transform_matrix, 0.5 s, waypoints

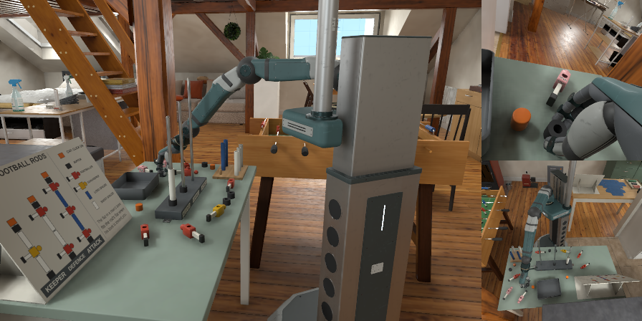R 576 530 20, -11 25 -96, 92 40 0, 20, tips 15 29 124, 21 65 125, 4 63 126. Base. Camera -910 760 504, 89 -36 -28, -37 -93 0
matrix: -0.382 0.918 -0.109 0.576 0.882 0.398 0.254 0.530 0.276 0.001 -0.961 0.020; gripper: 0.020; thumb: 0.015 0.029 0.124; index: 0.021 0.065 0.125; middle: 0.004 0.063 0.126
base: 0.000 0.000 0.000

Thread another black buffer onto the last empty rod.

matrix: -0.382 0.918 -0.107 0.574 0.882 0.396 0.253 0.528 0.275 0.002 -0.961 0.073; gripper: 0.005; thumb: 0.016 0.040 0.121; index: 0.021 0.058 0.123; middle: 0.004 0.059 0.123
